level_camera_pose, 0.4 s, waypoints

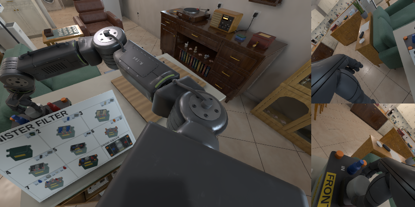R -506 388 268, 0 100 1, -100 0 -6, 39, tips 12 13 104, 20 65 105, 5 66 105, -8 36 47, -18 35 43. L -521 164 -84, 0 100 0, 89 0 -45, 81, tips 13 10 103, 18 -89 104, 3 -90 105, -11 -90 102, -24 -88 86. Base. Head -63 52. Camera 1409, 0 78 62, 100 0 0
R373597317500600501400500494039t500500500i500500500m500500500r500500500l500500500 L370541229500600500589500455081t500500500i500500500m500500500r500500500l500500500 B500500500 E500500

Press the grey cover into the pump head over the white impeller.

R373601317500600501400500494025t503531491i498485497m500484496r500499501 E501500
